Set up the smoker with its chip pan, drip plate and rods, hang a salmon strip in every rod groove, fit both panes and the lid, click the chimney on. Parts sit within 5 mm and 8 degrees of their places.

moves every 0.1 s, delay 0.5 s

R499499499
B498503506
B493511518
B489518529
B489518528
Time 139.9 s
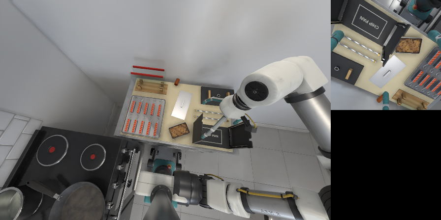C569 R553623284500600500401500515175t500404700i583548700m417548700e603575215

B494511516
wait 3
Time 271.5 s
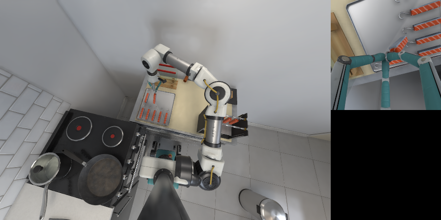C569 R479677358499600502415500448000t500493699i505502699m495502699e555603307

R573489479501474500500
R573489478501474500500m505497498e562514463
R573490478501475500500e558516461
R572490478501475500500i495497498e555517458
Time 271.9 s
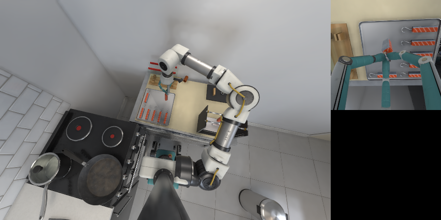C569 R500671351497600503431501427000t500495699i506503699m495503699e577600299

R572491478501475500500e551520458
R573492479501475500500e548523457
R573493479501475500500e545525456
R572493477501474500500e541526455
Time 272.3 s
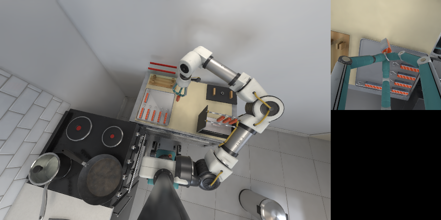C569 R523668345496600504454501411000t500495699i505503699m495503699e597604289

R569494475501475500500i495497498e537526455
R565495472501477500500m505496498e533525454
R557496469501481500500
R549498465500484500500
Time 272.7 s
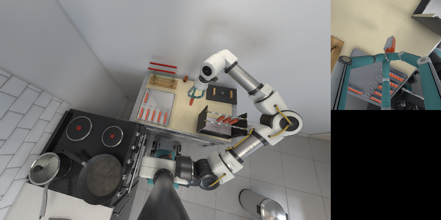C569 R546666339494600504479503402000t500495699i505502699m495503699e614609276

R538499464500489499500
R528500466500492499500i494497498m506497498
R518500471
R510500477t500505499m506496498
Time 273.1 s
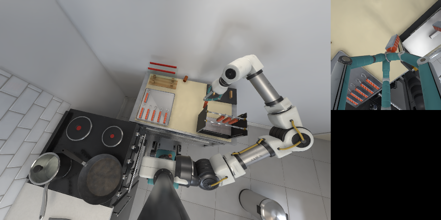C569 R567664332492600504506504400000t500495699i505502699m495503699e625617262

R504500484
R501499491
Rt500505498i494496497
Ri493496497m507495497
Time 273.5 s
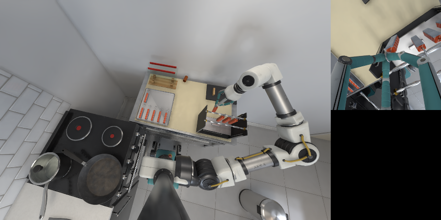C569 R581664321491600503520505402000t500495699i505502699m495503699e632623250

Rt500506498
hold
hold
hold
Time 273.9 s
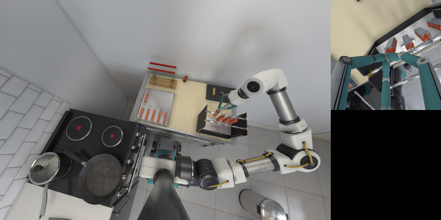C569 R584664316492600503522505403000t500495700i504503699m496503699e634626245

hold
hold
hold
R497499498
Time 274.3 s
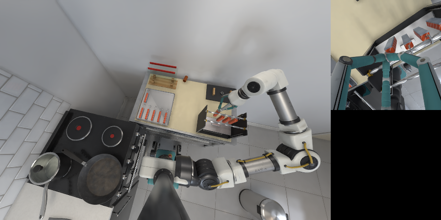C569 R584664316492600503522505403000t500495699i504502699m496503699e634626245

R497500496
R496501493
R496502491
R496504489
